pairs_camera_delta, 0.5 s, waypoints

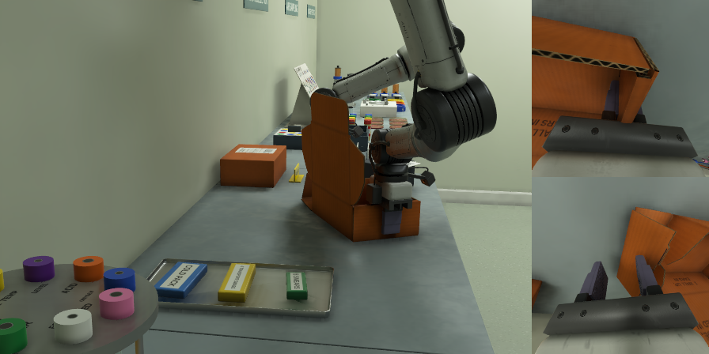R 160 -19 1624, 6 100 3, 61 -1 -79, 46. L 259 105 1327, 0 97 23, 29 22 -93, 9. Base. Camera 432, 0 -97 -23

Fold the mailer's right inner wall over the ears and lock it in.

R: position x=+11 y=+9 z=-41 rotation rx=+2.8 ry=+20.3 rz=+1.6 grip=-32 | L: position x=-1 y=+8 z=+1 rotation rx=+0.5 ry=-0.1 rz=+0.3 grip=-9
